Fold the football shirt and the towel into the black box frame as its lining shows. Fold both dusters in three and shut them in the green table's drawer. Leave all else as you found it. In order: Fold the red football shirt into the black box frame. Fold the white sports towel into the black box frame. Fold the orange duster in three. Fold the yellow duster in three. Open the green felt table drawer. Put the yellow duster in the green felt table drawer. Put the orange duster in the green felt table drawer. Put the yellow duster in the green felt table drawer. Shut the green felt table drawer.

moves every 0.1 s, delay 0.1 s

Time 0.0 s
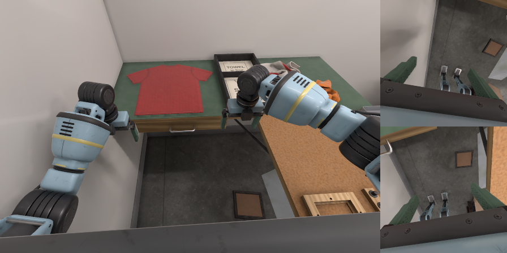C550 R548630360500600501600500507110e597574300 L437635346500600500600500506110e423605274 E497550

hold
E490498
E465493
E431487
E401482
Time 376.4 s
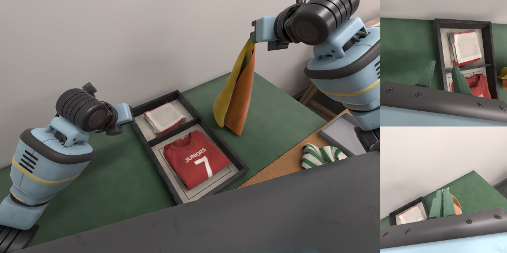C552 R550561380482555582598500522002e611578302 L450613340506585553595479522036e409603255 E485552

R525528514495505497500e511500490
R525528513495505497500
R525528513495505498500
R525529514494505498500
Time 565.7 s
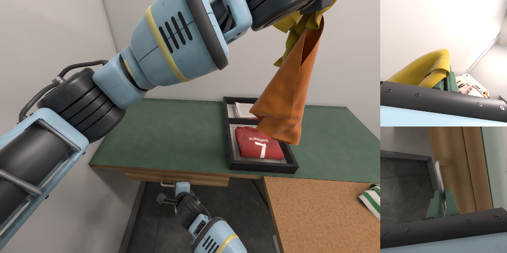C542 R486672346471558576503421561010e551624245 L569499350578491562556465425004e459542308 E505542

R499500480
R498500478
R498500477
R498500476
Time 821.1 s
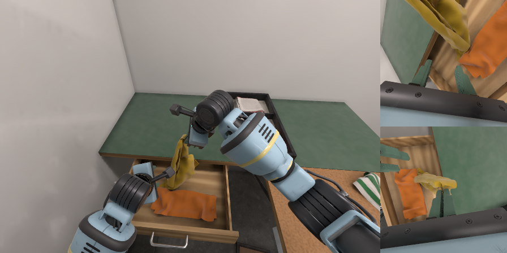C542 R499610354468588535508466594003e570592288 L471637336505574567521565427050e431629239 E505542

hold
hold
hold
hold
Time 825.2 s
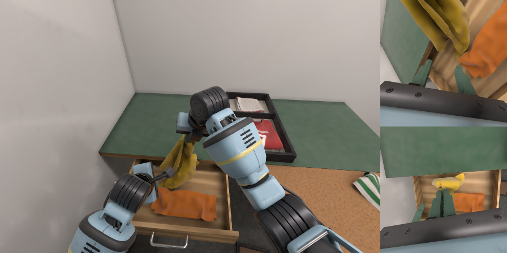C542 R498610356475592531597526503003e552597283 L471637336505574567521565427050e431629239 E505542

R500500501495515505500
R500501500494515505500
R499500500494515505500e498498502
R500500501495514504500e504497504
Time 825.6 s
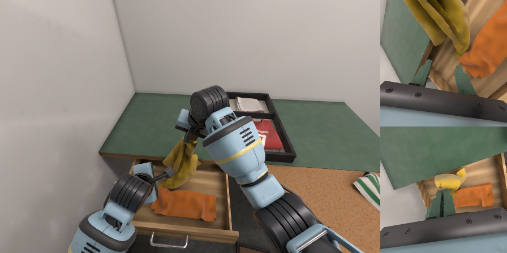C542 R498611356474592528592532479003e551597283 L471638336505574567521565427050e431629239 E505542

R501500501498509502500
R500499500499503501500
hold
R500500500500500500500
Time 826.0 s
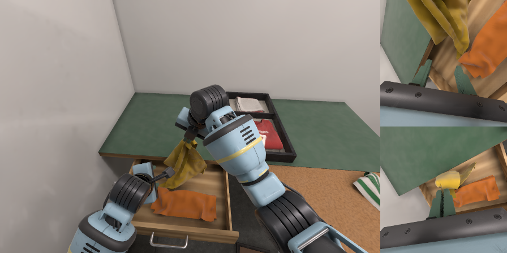C542 R498610356475593528589534470003e551596284 L470637336505574567521565427050e431629239 E505542

hold
R500500500
hold
hold
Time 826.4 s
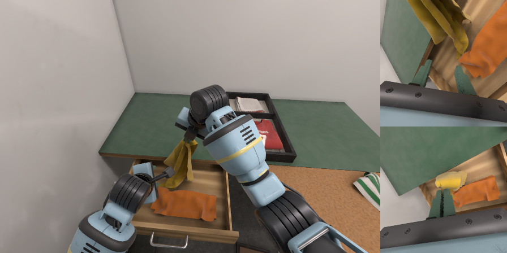C542 R498610356475593528589534470003e551596284 L470637336505574567521565427050e431629239 E505542

hold
hold
hold
hold
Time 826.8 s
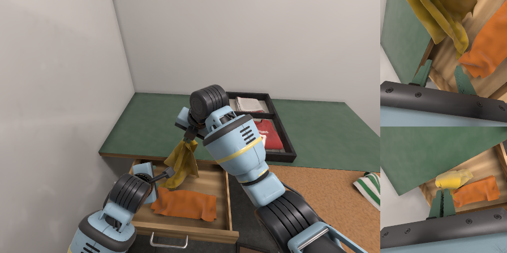C542 R498610356475593528589533470003e551596284 L470637336505574567521565427050e431629239 E505542

hold
hold
hold
hold
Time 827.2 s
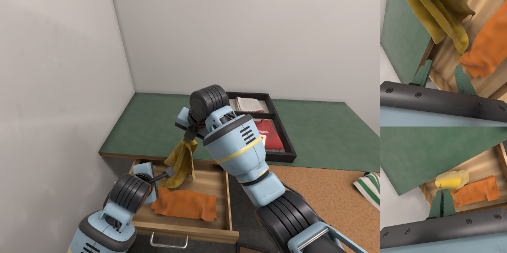C542 R498610356475593528589533471003e551596284 L470637335505574567521565427050e431629239 E505542

hold
hold
hold
hold
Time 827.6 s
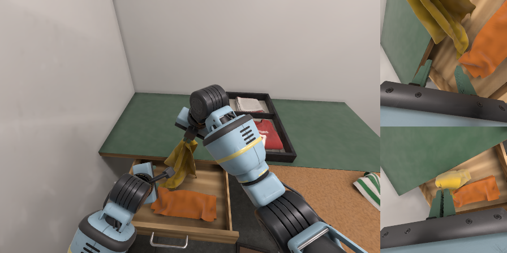C542 R498610356475593528589533471003e551596284 L470637335505574567521565427050e431629239 E505542

hold
hold
hold
hold
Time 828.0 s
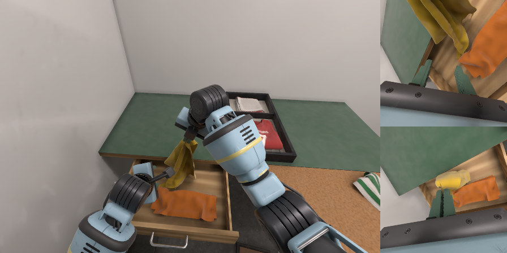C542 R498610356475593528589533470003e551596284 L470637336505574567521565427050e431629239 E505542

hold
hold
hold
hold
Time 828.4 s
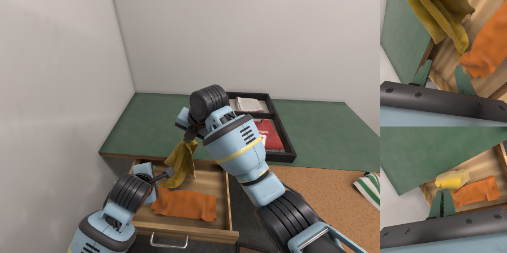C542 R498610356475593528589533470003e551596284 L470637335505574567521565427050e431629239 E505542

hold
hold
hold
hold
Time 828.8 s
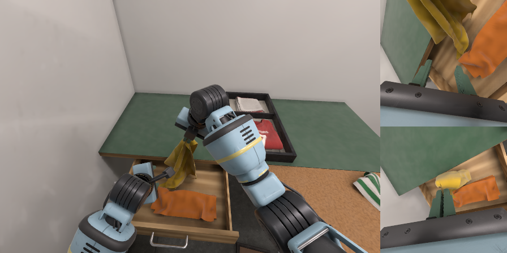C542 R498610356475593528589533470003e551596284 L470637335505574567521565427050e431629239 E505542

hold
hold
hold
hold
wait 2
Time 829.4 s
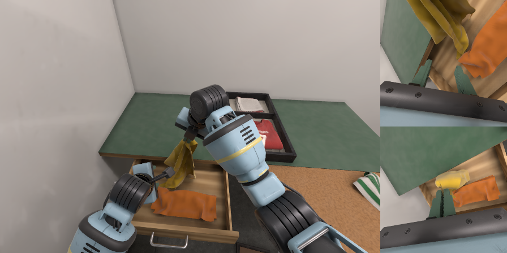C542 R498610356475593528589533470003e551596284 L470637335505574567521565427050e431629239 E505542

hold
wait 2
R500500500502494498500
R500500499503487496500
R500499499504485496500
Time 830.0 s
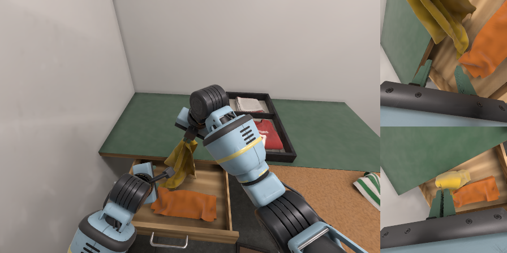C542 R498610356475593528592532477003e553596284 L471637335505574567521565427050e431629239 E505542

R499500499504485496500
R499500500504485495500
R500500500504485495500
R500500500504484495500
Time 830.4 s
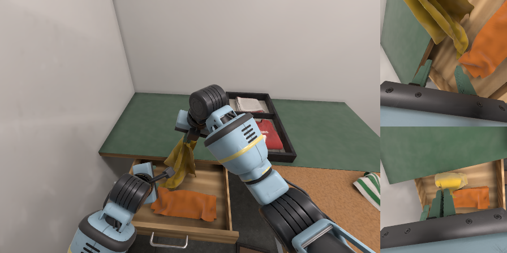C542 R498610355475593528597526500003e555595285 L470637336505574567521565427050e431629239 E505542

R500500500504484496500
R499499500504485496500
R499500499504485495500
R500500499504485495500
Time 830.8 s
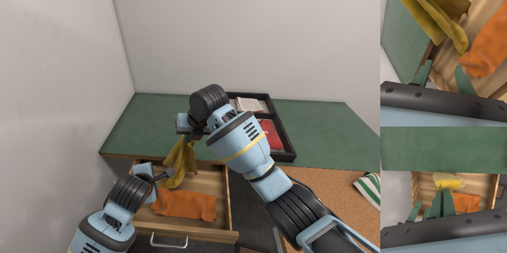C542 R498610355475593528595518525003e557593287 L470637335505574567521565427050e431629239 E505542

R500500500504485496500
R500499500504484496500
R500499500504485495500
R500500500505485495500
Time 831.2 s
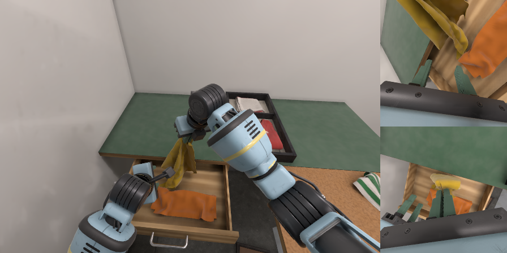C542 R498610355475593528589511544003e559592288 L470637335505574567521565427050e431629239 E505542

R499500500505485496500
R499500500504485496500
R500500500504485495500
R500500500504485495500
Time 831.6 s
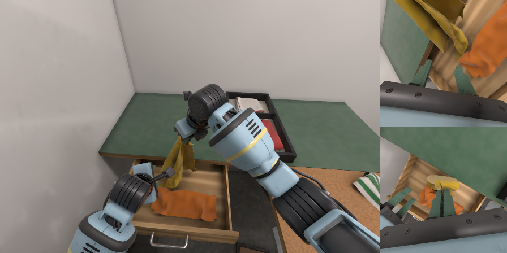C542 R498610355475593528575500566003e561590289 L470637336505574567521565427050e431629239 E505542

R500500499504484496500
R500499499504484496500
R500499500504485495500
R499500500504485495500
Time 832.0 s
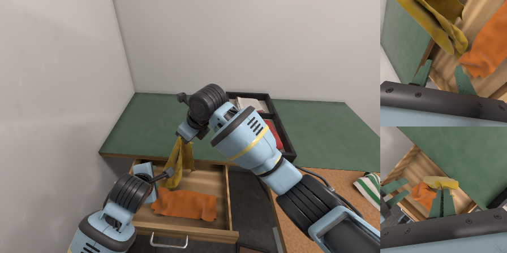C542 R498610355475593528557491582003e563589290 L470637335505574567521565427050e431629239 E505542

R499501500504485496500
R500500500504485496500
R500499500504485496500
R500499500504485495500
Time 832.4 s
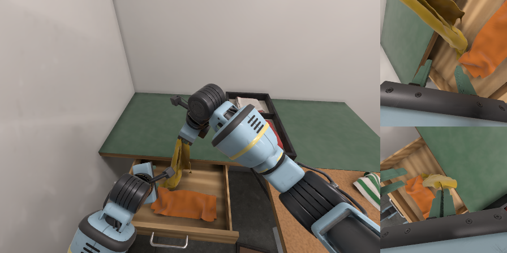C542 R498610355475593528536482591003e565587291 L470637335505574567521565427050e431629239 E505542

R499500499504485495500
R499500499504485496500
R500500500505485496500
R500500500505485496500
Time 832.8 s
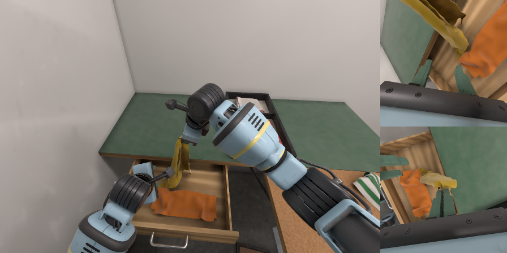C542 R497610355475593528513474596003e567586292 L471637336505574567521565427050e431629239 E505542

R500500500504484495500
R499499500504484495500
R499500500504485496500
R500500499504485496500
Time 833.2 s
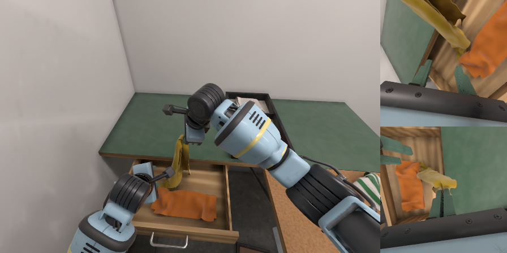C542 R497610355475592528489468594003e568584292 L471637336505574567521565427050e431629239 E505542

R500500499504485495500
R500499500504485495500
R500500500504485496500e505493503
R500500500504485496500
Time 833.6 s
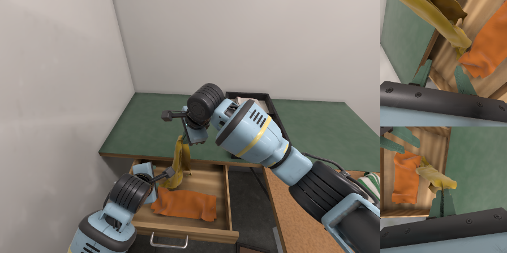C542 R497610355475593528465464587003e570581293 L471637336505574567521565427050e431629239 E505542

R499499500505485496500
R500500500505485495500
R500500499504485495500
R499500499504485496500
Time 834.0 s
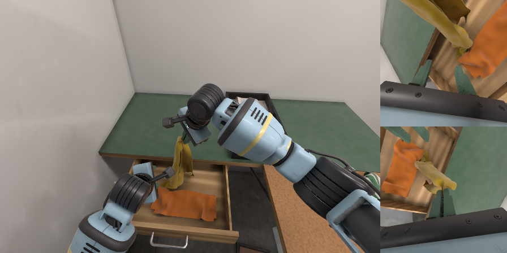C542 R497610355475592529447462575003e571580294 L470637336505574567521565427050e431629239 E505542

R499500500504486496500
R500499500502491497500
hold
R500501500500499500500
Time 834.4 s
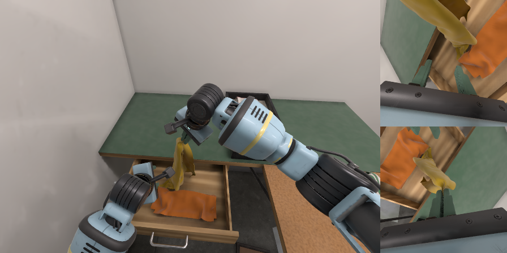C542 R497610354475592529431462562003e571578295 L470637336505574567521565427050e431629239 E505542

R500501500
hold
hold
hold
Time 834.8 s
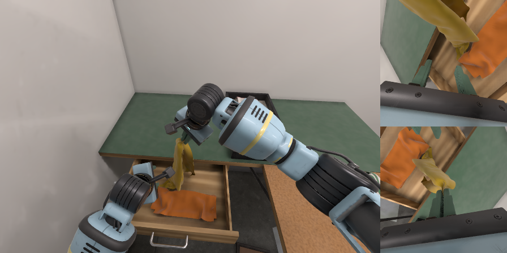C542 R497610354474592529431462561003e572578295 L470637336505574567521565427050e431629239 E505542

hold
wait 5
R499500500502494498500 L500500500499499496500
R499499500503487496500 L500500501498498491500
R499499500503485496500 L500500501498498489500
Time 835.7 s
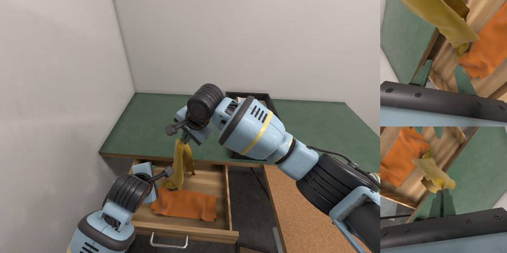C542 R497610354475592529426462556003e572578295 L470637336507574566524563426050e431629239 E505542

R499500500503486496500 L501500501497499489500
R499500500503485496500 L501500501497499490500
R499499500503485496500 L500499502498498490500
R500500500503486496500 L500500501498498489500
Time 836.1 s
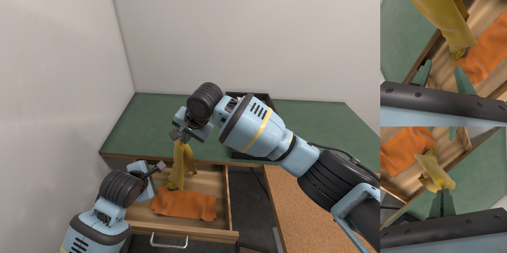C542 R496610354474593527412466534003e572576296 L471637336519575564537555425050e432629238 E505542

R500500499503486496500 L501500501497498489500
R499499499503485496500 L501499501497498490500
R499499500503485496500 L500499502498498490500
R499500500503486496500 L500500501498498489500
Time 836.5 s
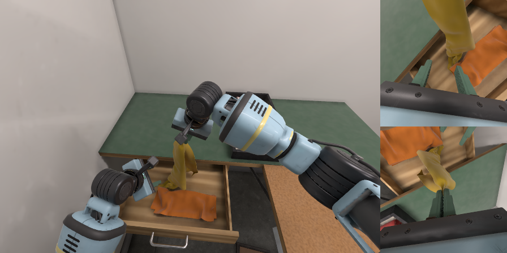C542 R496610354474593525406470515003e572574296 L471637337528574562546546424050e432630237 E505542

R499500500503486496500 L500499501497498489500
R499500500503485496500 L500499501497498490500
R499500500503485496500 L501499501498498490500
R499500500503485496500 L501500501498498489500
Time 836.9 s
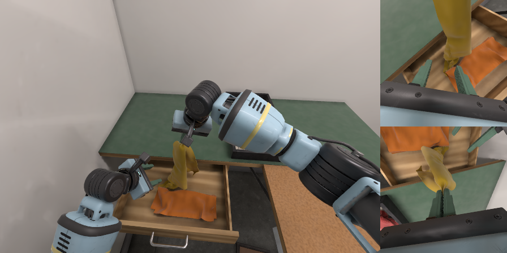C542 R496610354475594524403477490003e571572297 L471637337539570560556534424050e433630236 E505542

R499499500504485496500 L500499501498498489500
R500499500504486496500 L500499502498498490500e505500498
R500500500503486496500 L500499502497499490500
R500500500503486496500 L500499501497499490500
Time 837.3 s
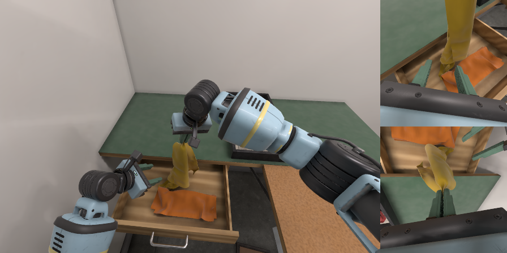C542 R495609354475594524406483470003e571571297 L471636338547566559562523425050e434630235 E505542

R499500499503485496500 L500499501498498490500
R499499500503485496500 L500498501498498489500
R499500500503486496500 L500498502497498489500
R499500500503486496500 L500499502497498490500
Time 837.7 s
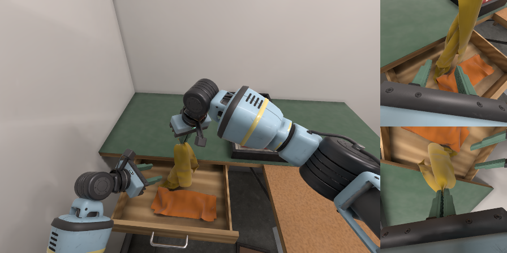C542 R495609354476594523414491449003e571569298 L471636339556559558567510426050e435630235 E505542

R499500500503487496500 L500499502498498490500
R500499500502491497500 L500499501499499494500
hold
hold
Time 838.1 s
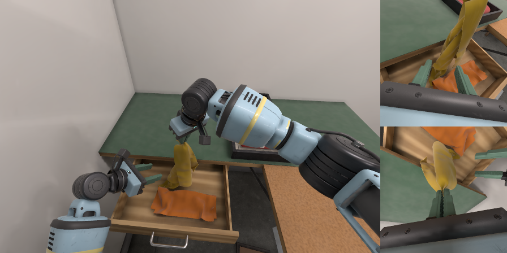C542 R495609354478595522423497436003e570568298 L471635339561555558569500427050e436630235 E505542

L500500500500500500500
hold
hold
hold
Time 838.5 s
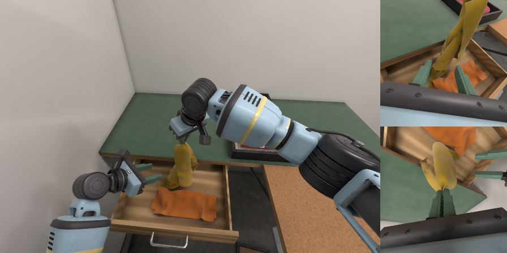C542 R495609354478595522423497436003e570568298 L471635339561554558569500427050e436630235 E505542

hold
L505505499500502500497
L510511499500505500494e503500502
L512513500500506500500
R500500500 L512512500500506501497
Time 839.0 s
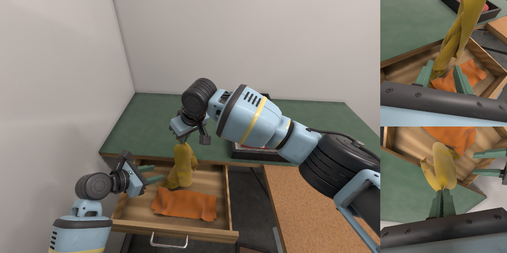C542 R495609354478595522423497436003e570568298 L474638339564554555565500424044e437630235 E505542

L511512499500506501500
L511513499499506500496
L511513499499506500500
L511512499500506500497
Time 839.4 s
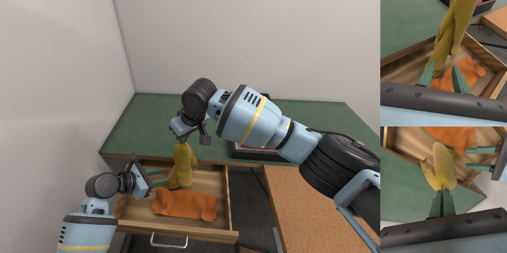C542 R495609354478595522423497436003e570568298 L479644339568555548558500419037e436630237 E505542

L511512499500506500500
L511512499500506500497
L511513499500506501500
L511513499500506501496
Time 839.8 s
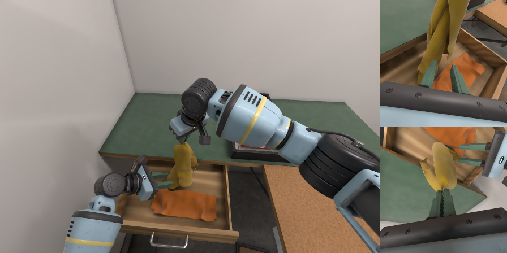C542 R495609354478595522423497436003e570568298 L484649338572555542550500414031e436629240 E505542

L511512499500506500500
L510511499499505500500
L506507499
L502502499500501500500
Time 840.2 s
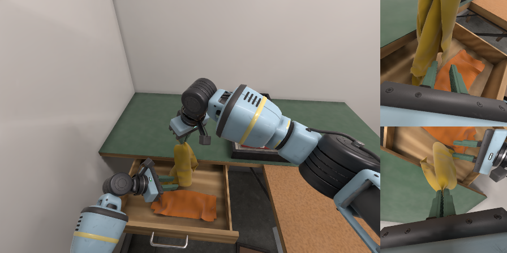C542 R495609354478595522423497436003e570568298 L488654338575556536543500410027e436629242 E505542

hold
hold
L503503502
L506505503
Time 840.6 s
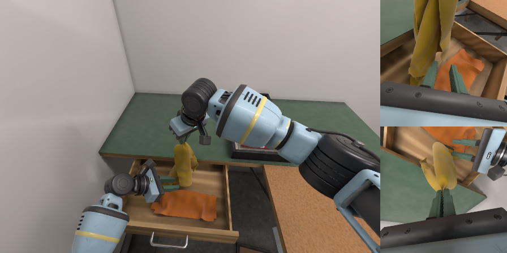C542 R495609354478595522423497436003e570568298 L489654338575556536543500410027e436629242 E505542

L508505504
L507505504
L506505503
L506505503
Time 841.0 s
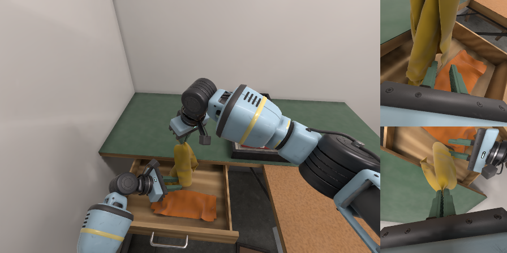C542 R495609354478595522423497436003e570568298 L492657340575556536543500410027e438629244 E505542

L507506504
L507506504
L507506504e508499504
L506505504
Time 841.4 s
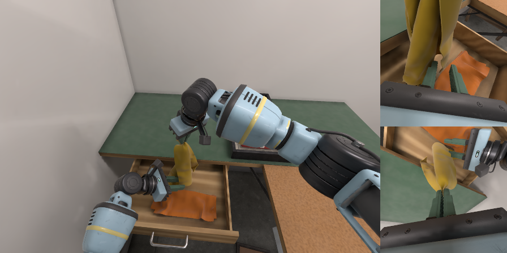C542 R495609354478595522423497436003e570568298 L495660341575556535543500410027e441628246 E505542

L504503502
hold
hold
L500500500500500500494
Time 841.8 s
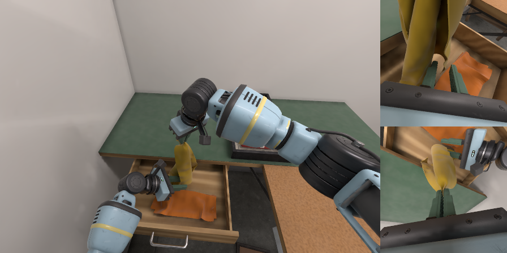C542 R495609354478595522423497436003e570568298 L496661342575556536543500410027e442628247 E505542

hold
hold
hold
L500500500500500500493
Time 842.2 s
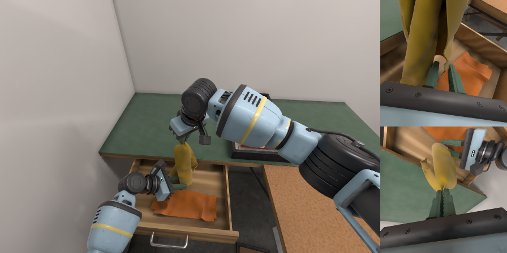C542 R495609354478595522423497436003e570568298 L496661342575556536543500410021e442628247 E505542

hold
L500500500500500500495
hold
hold
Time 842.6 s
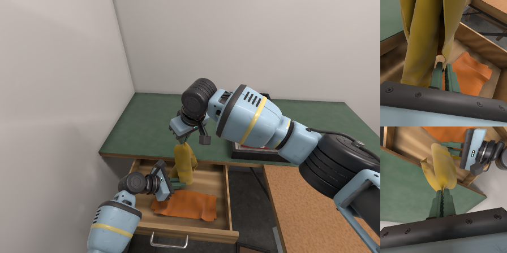C542 R495609354478595522423497436003e570568298 L496661342575556536543500410007e442628247 E505542

hold
hold
hold
hold
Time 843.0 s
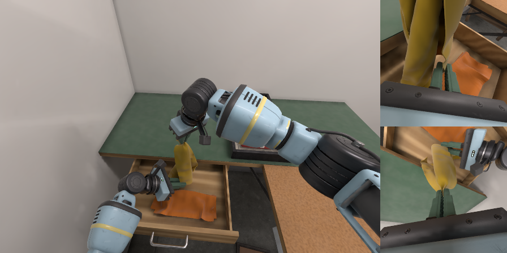C542 R495609354478595522423497436003e570568298 L496661342575556536543500410007e442628247 E505542

hold
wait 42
L500500500500500500495
hold
hold
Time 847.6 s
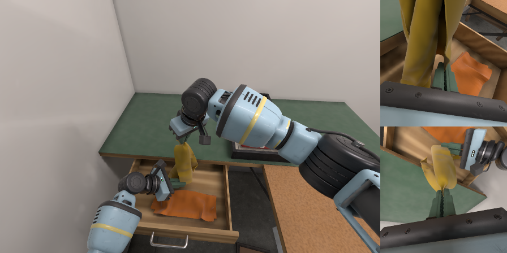C542 R495609354478595522423497436003e570568298 L496661342575556536543500410002e442628247 E505542

hold
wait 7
R503501500499506502500 L497496499501500502500
R506502500498512503500 L494493499502500503500
R507503501497514503500 L493492500502500504500
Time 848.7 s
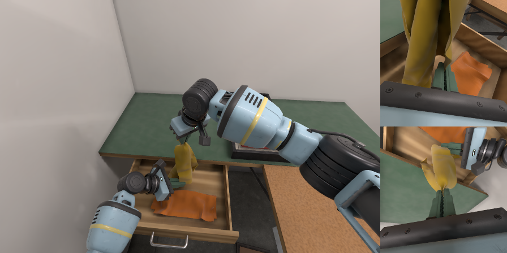C542 R496610354477595523418494444003e572569298 L495659342574557536543502410002e441628246 E505542

R507502501497513503500 L493492500502500504500
R507503500497513503500 L493491499502501504500
R507503500497514503500 L493492499502501504500
R507502501498514503500 L493492500503500504500
